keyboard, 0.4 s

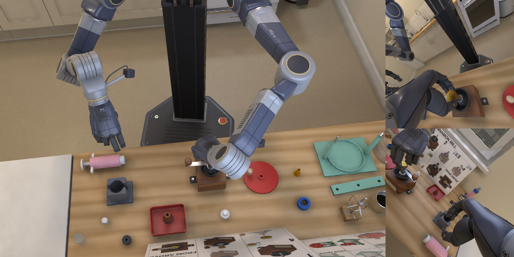R -241 933 534, 0 100 0, 32 0 -95, 33, tips 15 23 124, 24 70 125, 7 70 125, -10 40 66, -21 39 60. L 37 987 490, -1 100 1, 46 1 -89, 20, tips 15 -28 124, 24 -63 125, 6 -64 124, -10 -43 56, -22 -41 51. Base. Camera 1929, -2 85 52, 100 2 0

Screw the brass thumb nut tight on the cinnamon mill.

R> x1 L> z3 thumb -1 18 5 index 1 -9 2 middle 0 -8 2
